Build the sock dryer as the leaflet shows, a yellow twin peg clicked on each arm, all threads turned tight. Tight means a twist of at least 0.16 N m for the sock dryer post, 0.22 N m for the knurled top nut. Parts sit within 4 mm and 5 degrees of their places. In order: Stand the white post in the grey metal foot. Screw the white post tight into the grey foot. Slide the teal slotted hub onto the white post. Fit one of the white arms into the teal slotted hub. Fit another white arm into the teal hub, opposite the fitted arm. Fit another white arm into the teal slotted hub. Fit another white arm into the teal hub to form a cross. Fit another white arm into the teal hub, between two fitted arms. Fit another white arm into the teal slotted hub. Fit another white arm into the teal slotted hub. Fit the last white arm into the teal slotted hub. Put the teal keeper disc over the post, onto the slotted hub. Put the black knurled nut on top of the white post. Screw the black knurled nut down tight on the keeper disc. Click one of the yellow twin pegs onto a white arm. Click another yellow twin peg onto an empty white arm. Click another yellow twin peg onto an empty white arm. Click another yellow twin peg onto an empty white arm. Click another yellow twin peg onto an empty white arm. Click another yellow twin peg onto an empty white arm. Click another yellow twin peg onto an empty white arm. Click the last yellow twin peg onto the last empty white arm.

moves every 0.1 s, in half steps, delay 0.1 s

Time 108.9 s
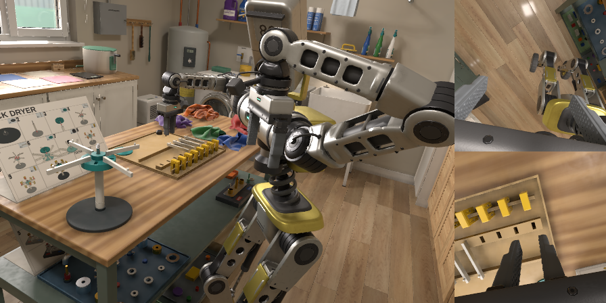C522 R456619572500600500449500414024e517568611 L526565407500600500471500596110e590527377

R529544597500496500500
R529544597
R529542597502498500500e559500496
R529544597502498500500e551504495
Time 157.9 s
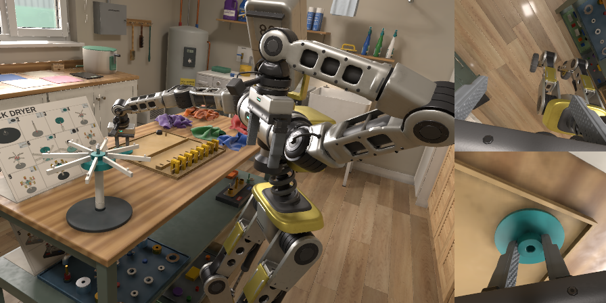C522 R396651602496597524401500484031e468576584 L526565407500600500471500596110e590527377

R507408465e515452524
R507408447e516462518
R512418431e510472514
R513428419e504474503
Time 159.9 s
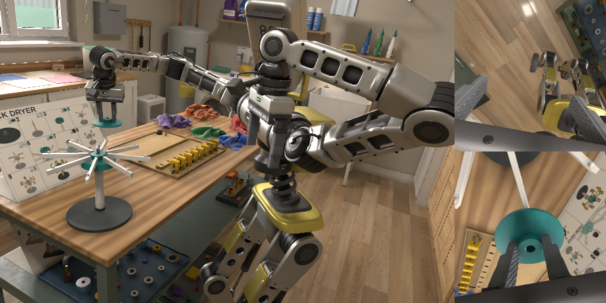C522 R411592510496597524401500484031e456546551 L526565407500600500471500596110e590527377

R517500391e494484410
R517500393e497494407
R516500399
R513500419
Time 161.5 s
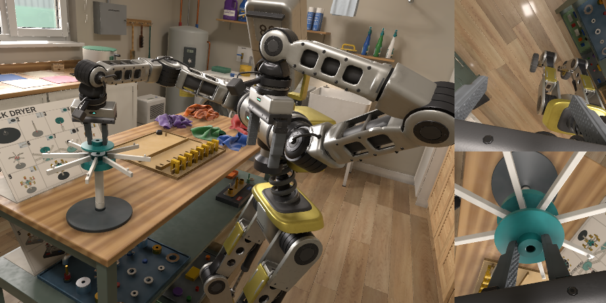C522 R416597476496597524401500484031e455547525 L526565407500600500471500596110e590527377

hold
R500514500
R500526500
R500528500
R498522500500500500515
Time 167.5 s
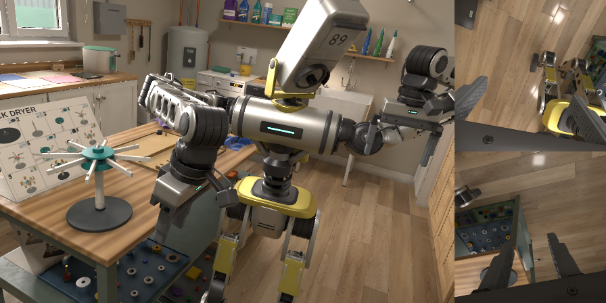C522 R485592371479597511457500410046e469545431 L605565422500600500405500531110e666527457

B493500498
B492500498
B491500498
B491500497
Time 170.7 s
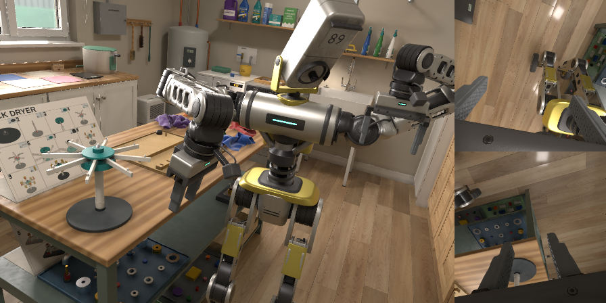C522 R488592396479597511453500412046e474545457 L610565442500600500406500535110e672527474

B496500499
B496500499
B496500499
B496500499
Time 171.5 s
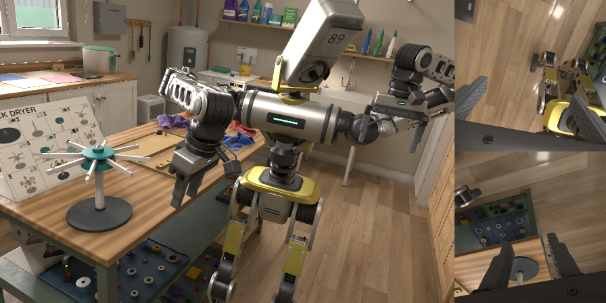C522 R488592399479597512452500412046e475545460 L611565445500600500406500535110e673527477

B495500499
B494500499
B494500498
B495500498
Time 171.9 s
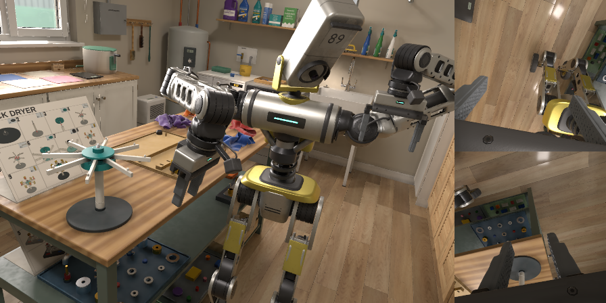C522 R489592402479597512452500412046e475545464 L611565447500600500407500536110e674527479

B495500499
B495500499
B495500499
B495500499
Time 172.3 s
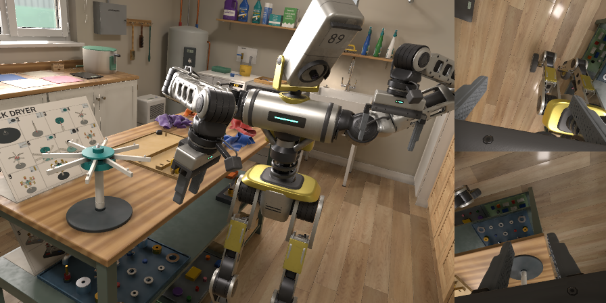C522 R489592405479597512451500413046e476545466 L612565449500600500407500536110e674527481

B495500499
B495500498
B496500498
B496500499
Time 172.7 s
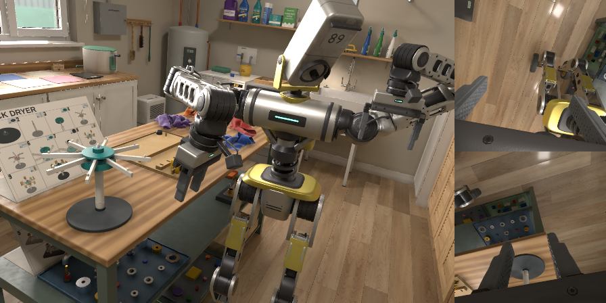C522 R489592407479597512451500413046e476545468 L612565451500600500407500536110e675527482

B497500500
B497500499
B497500499
hold
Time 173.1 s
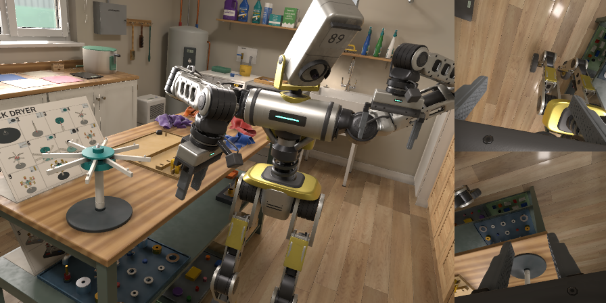C522 R489592408479597512451500413046e477545470 L612565452500600500407500537110e675527483

B498500500
hold
hold
hold
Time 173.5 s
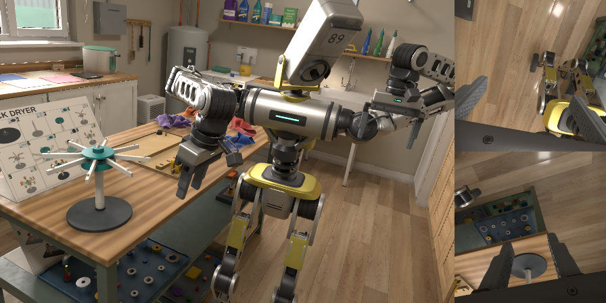C522 R490592409479597512451500413046e477545470 L613565453500600500407500537110e676527483

hold
hold
hold
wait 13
B500500497
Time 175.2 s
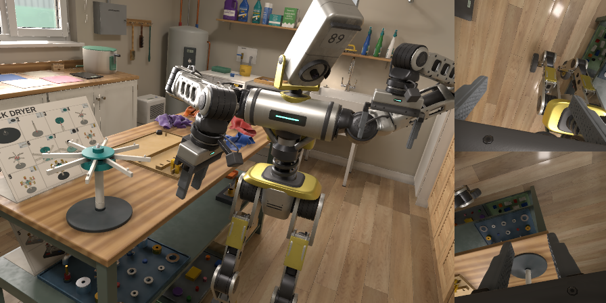C522 R490592409479597512451500413046e477545470 L613565453500600500407500537110e676527483

B500500486
B500500470
R498500502 L498500500 B500500459
B500500462
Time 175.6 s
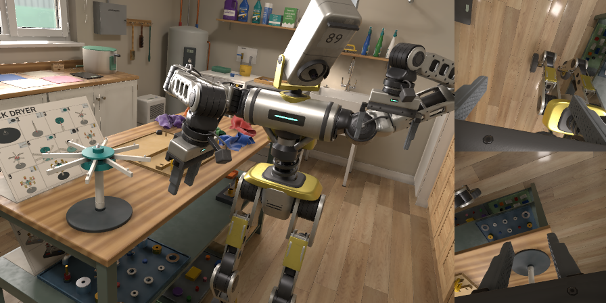C522 R481592415480597513444500417046e473545477 L607565449500600500410500544110e672527475

B500500477
R502500498 B497500493
B488500500
B476500501
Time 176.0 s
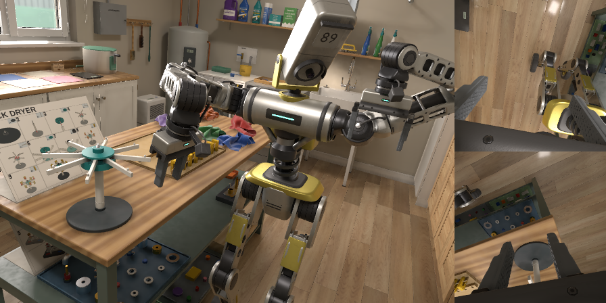C522 R477592419481597514441500419046e471545482 L604565448500600500412500548110e670527471

B465500500
B455500500
B446500500
B440500500
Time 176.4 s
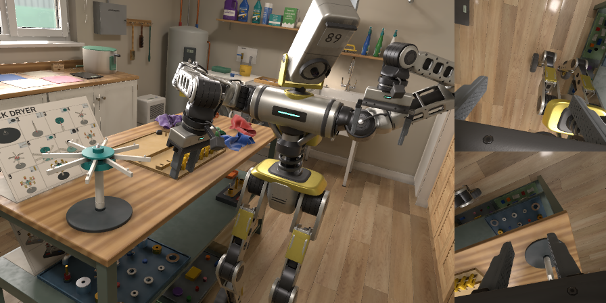C522 R486593437481597514441500419046e481545499 L613565465500600500412500547110e680527489

B436500500
B434500499
B435500499
B438500500
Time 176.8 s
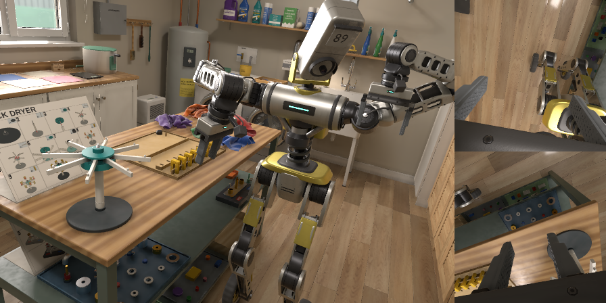C522 R498592459481597514441500419046e491545518 L625565487500600500412500548110e690527507

B442500500
B449500500
B457500500
B467500500
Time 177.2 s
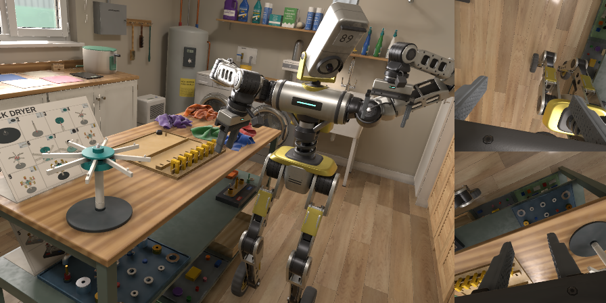C522 R510592482481597514441500419046e505545544 L638565511500600500412500548110e704527534

B479500499
B491500500
hold
hold
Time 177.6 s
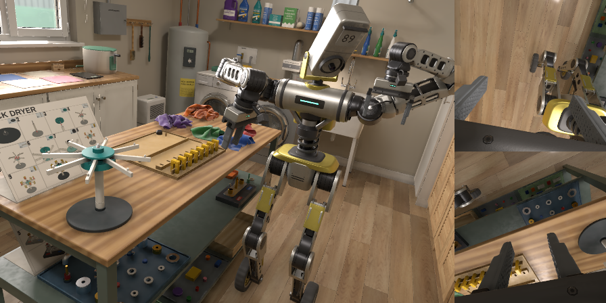C522 R513592487481597514441500419046e508545549 L640565515500600500412500548110e707527539

hold
hold
hold
hold
R488504527500512500503
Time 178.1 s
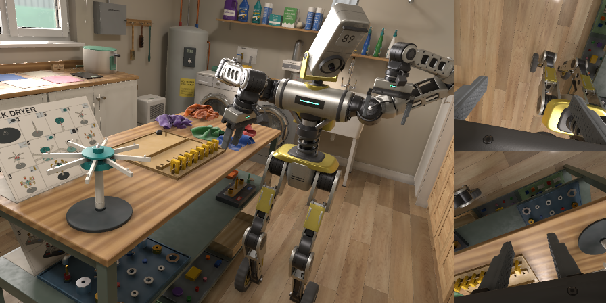C522 R513592487481597514441500419046e508545549 L640565515500600500412500548110e706527538

R476508555498524498500
R465512574498532498500
R463514580498534498500
R464518584498536498500
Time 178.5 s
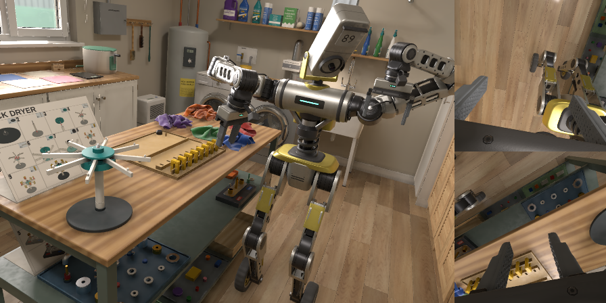C522 R508594499484597516427500431049e494545561 L640565515500600500412500548110e707527538

R464520584498538498500
R462522584498538498500
R462522584498536498500
R462524584498536498500
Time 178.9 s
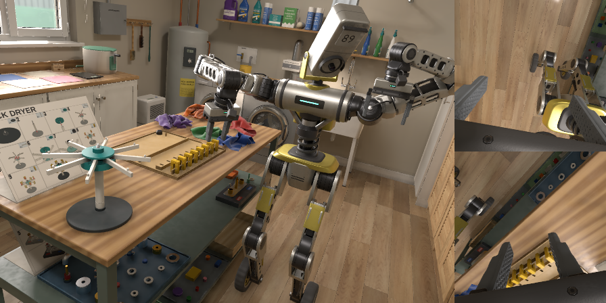C522 R500599517491598517411500454049e483548579 L640565515500600500412500548110e707527538

R462524582498538498500
R462524582498538500500
R462522582498536500500e480514588
R462522582498536500500
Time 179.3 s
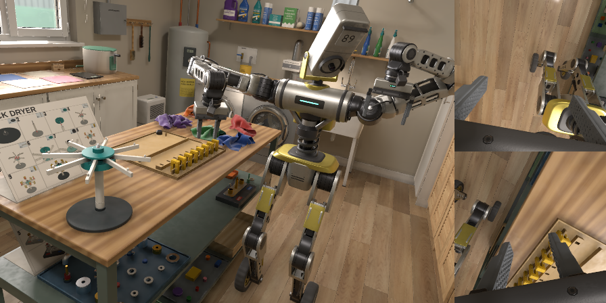C522 R492604535496598517402500480049e476552598 L640565515500600500412500548110e707527538

R462522582498536500500
R462524582498536500500
R462524582498538500500
R462522582498538500500
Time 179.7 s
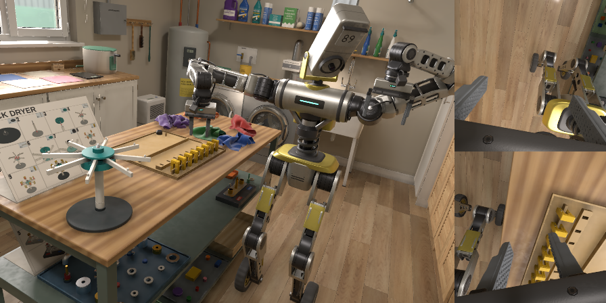C522 R483609553501599515400500508049e475559619 L640565515500600500412500548110e707527538

R462522582498536500500
R462522582498536502500
R463524580498536502500
R463524580498536502500
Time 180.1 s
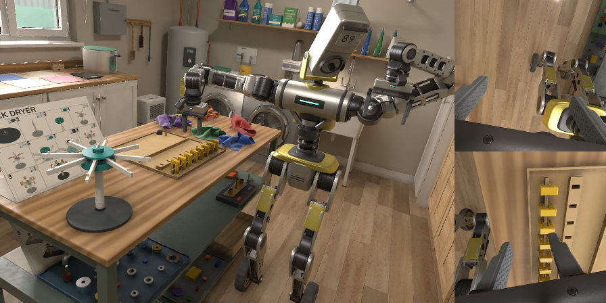C522 R475614570505599512406500535049e480567638 L640565515500600500412500548110e707527538

R460524581500536502500
R460522581500536502500
R460522581498536502500e544536561
R462524582498538502500e545536555
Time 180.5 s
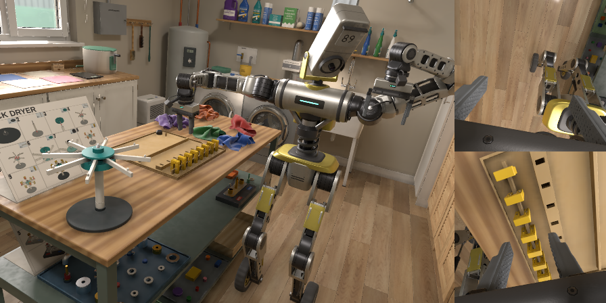C522 R468619586506599509417500556049e487572649 L640565515500600500412500548110e707527538

R463524580498538502500
R461524579500536502500e539506542
R460522581499536504500
R460522581499536504500
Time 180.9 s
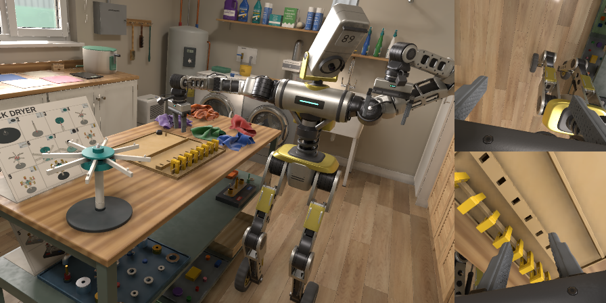C522 R459624606508600505439500579049e498577662 L640565515500600500412500548110e706527538

R460522581499536504500
R460524581500536502500e528512520
R460524581500536502500e524514515
R460524581499536504500e520512513
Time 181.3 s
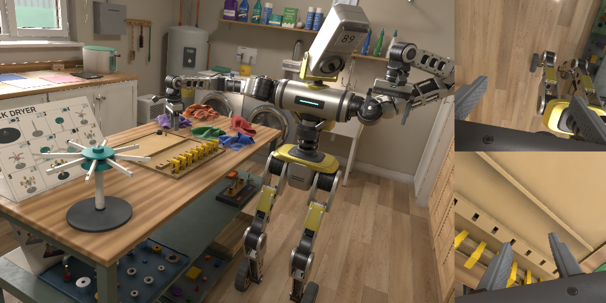C522 R450629623507600502463500593049e504580666 L640565515500600500412500548110e707527538

R460524581499538504500
R460522581499538504500
R458522581499536504500
R458522581501536504500e497508495
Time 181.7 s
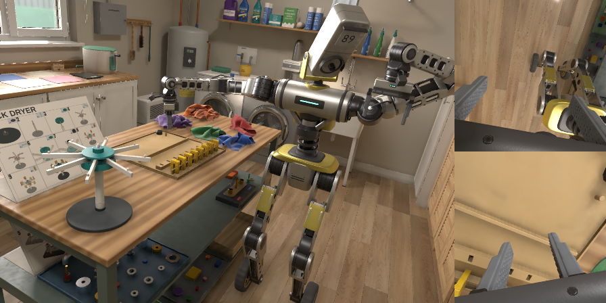C522 R442634641505600500490501600049e506580668 L640565515500600500412500548110e707527538

R460524581501536504500
R460524581501536504500
R460524581501536504500
R459526579501536504500
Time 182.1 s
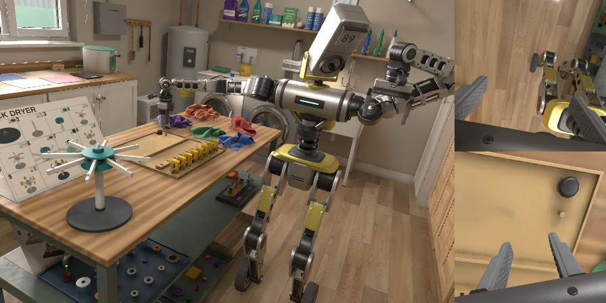C522 R434639657503600499514500599049e504581666 L640565515500600500412500548110e707527538

R461530575501536504500
R470532556502530502500
R479530537502522502500
R487518518
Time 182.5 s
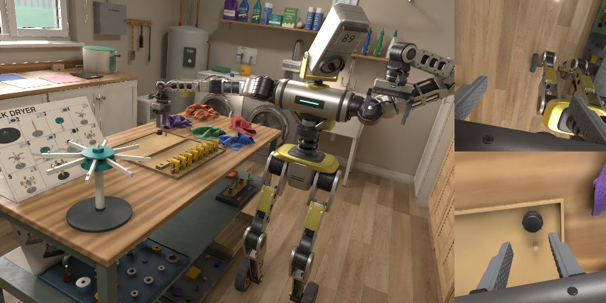C522 R426646673501600499541500591049e495581658 L640565515500600500412500548110e707527538

R495506505502504502500
hold
hold
R496520497500484500500
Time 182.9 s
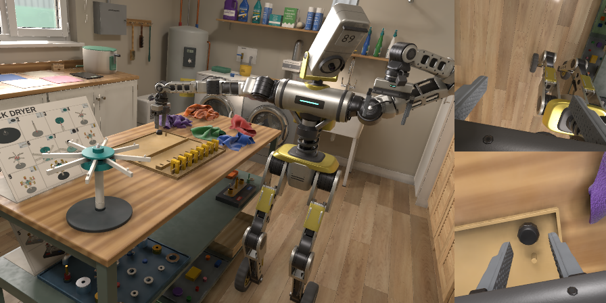C522 R425648675500600500544500590049e495581657 L640565515500600500412500548110e707527538

R494538497500472498500
R494542497500478500500
R496536499500490500500e489522476
R500522502e494518483
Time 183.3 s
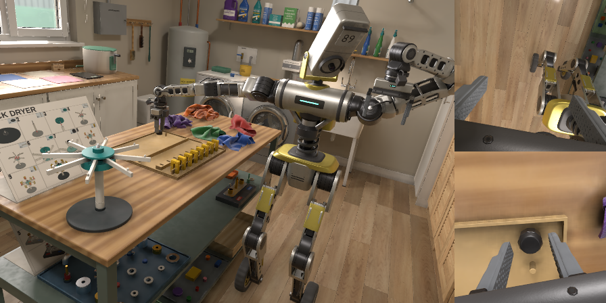C522 R425655674500600500531500595049e491585652 L640565515500600500412500548110e706527538

R500506500e499508494
hold
hold
R500500500500500500460
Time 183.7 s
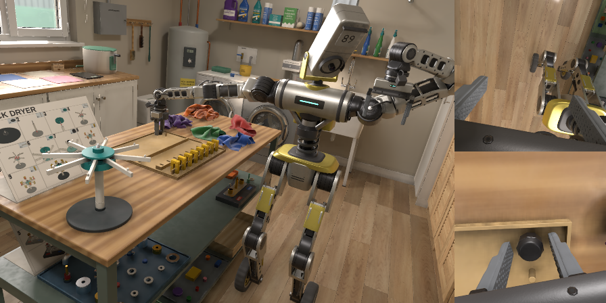C522 R425657675500600500530500595049e491586651 L640565515500600500412500548110e706527538

R500500500500500500460
R500500500500500500460
R500500500500500500490
R500500500500500500490
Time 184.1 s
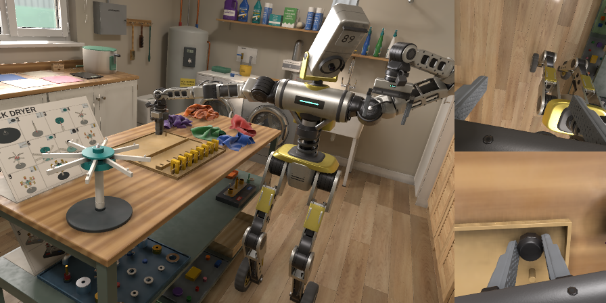C522 R425657675500600500530500595031e491586651 L640565515500600500412500548110e706527538

R498500500500500500490
hold
hold
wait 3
R505476495500492500500
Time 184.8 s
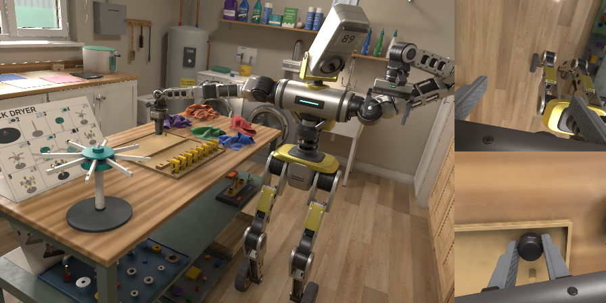C522 R424657675500600500530500595031e491586651 L640565515500600500412500548110e706527538

R508452487500484500500
R518442470500474500500
R527444451500466500500e549490551
R532448442500462500500
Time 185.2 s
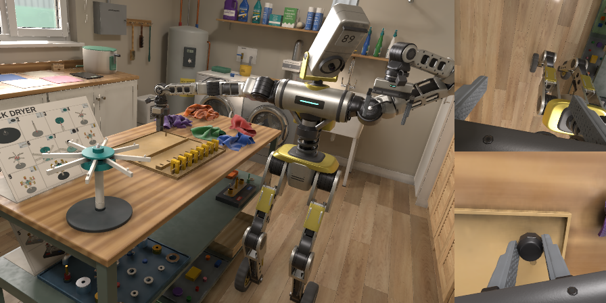C522 R426649671500600500519500598031e496582659 L640565515500600500412500548110e706527538

R535454436498462500500
R537460435498462498500
R540462433498462498500
R538464433498462498500e520504513
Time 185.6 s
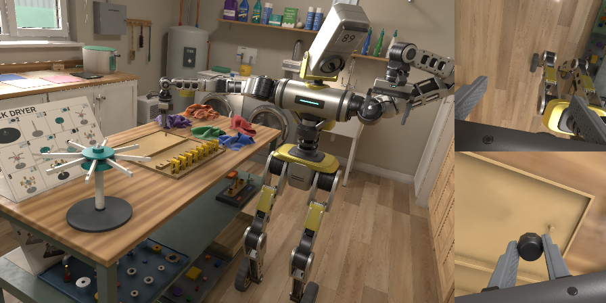C522 R435637656500600501487499599031e507580668 L640565515500600500412500548110e707527538

R538464433498462498500
R538464433498462498500
R538464433500462498500
R538462433500462500500
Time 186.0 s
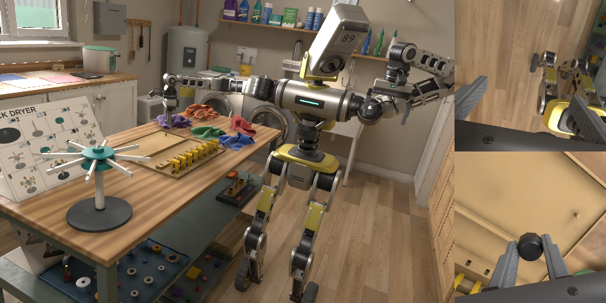C522 R442630644500600500463500593031e509580669 L640565515500600500412500548110e706527538

R538462433498462500500
R537462435498462498500e494482499
R535462434500462498500e490468499
R536462432500462498500e486466496
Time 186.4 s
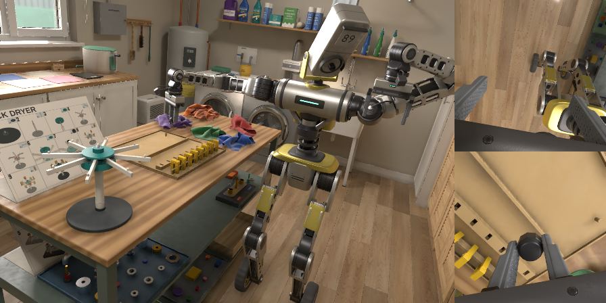C522 R450622630500600500438500579031e509577670 L640565515500600500412500548110e706527538

R538462433498462500500
R537462435498462500500e478478485
R535462436500462500500e476474485
R535462434500464498500e471472480
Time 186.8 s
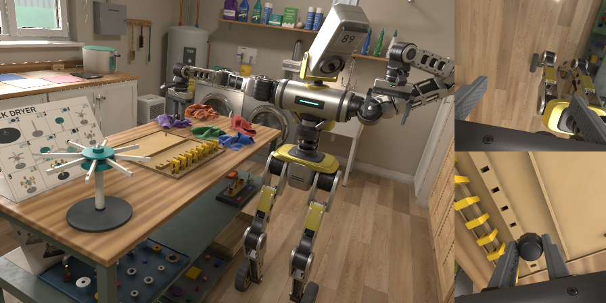C522 R458613615499600500419499558031e505571668 L640565515500600500412500548110e706527538

R538462433500464498500e469480475 Le502500498
R538462433500462500500
R537464435500462500500
R537464435498462498500
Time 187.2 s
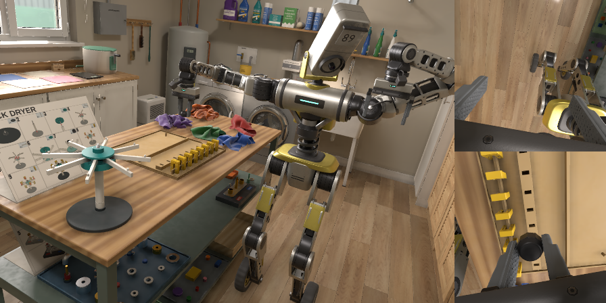C522 R466605601500600501406499533031e498567663 L640565515500600500412500548110e707527538

R538468433498462498500
R538470431500462500500
R538472431500464500500
R538476431500464500500
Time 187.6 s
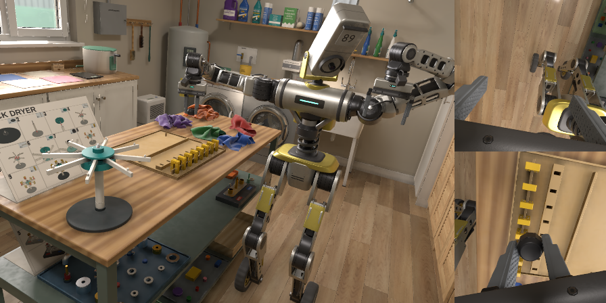C522 R474598586500600500400500505031e489566653 L640565515500600500412500548110e707527538

R540478429500462500500
R540480427500462500500
R540484427498462498500
R540488427498462498500
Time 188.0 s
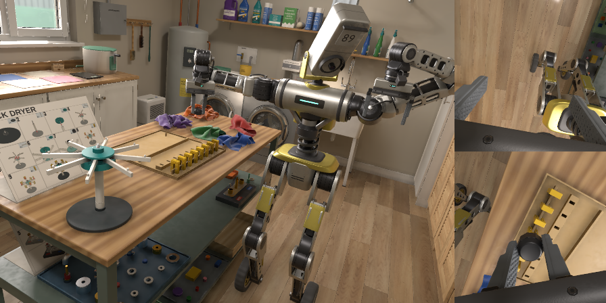C522 R482593571500600501403500477031e480565637 L640565515500600500412500548110e707527538

R540490427500462500500e479488418
R540492427500462500500e484486415
R540494427498464500500
R542498427498464500500
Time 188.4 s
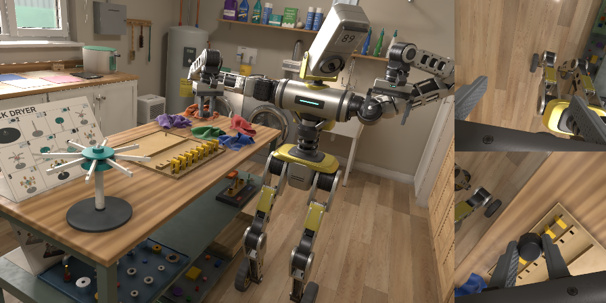C522 R491590555500600501413500450031e475563619 L640565515500600500412500548110e707527538

R542500427500462500500e499482423
R541500425500462500500e507464424
R541498425498462500500e510468429
R540500427498462500500e514472431
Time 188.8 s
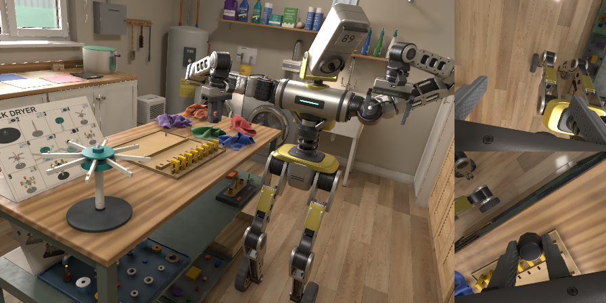C522 R500590539500600501431501428031e475559601 L640565515500600500412500548110e707527538

R540500429500464500500e518474432
R535500440500470500500e519484438
R527500453498476500500e514494456
R513500476
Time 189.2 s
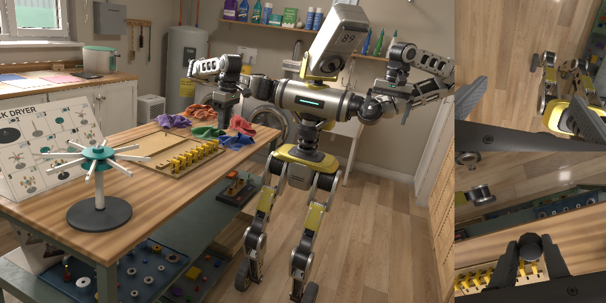C522 R508590524500600501452501412031e478554586 L640565515500600500412500548110e707527538

R503500492500496500500
hold
R500500500
B501500500
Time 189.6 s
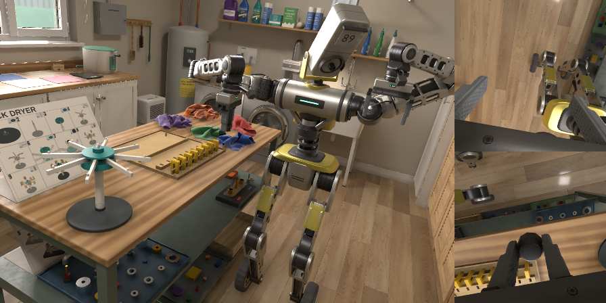C522 R510590520500600500457500410031e479553583 L640565515500600500412500548110e707527538

B504500500
B509500501
B516500502
B523500502
